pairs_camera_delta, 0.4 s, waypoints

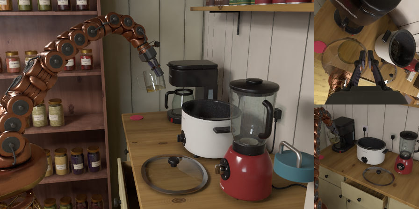R 11 -156 1540, 52 82 24, 66 -20 -72, 7. Camera 588, -1 -96 -29

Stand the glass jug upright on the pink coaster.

position x=-61 y=+87 z=+112 rotation rx=+9.4 ry=-3.2 rz=+10.2 grip=-7
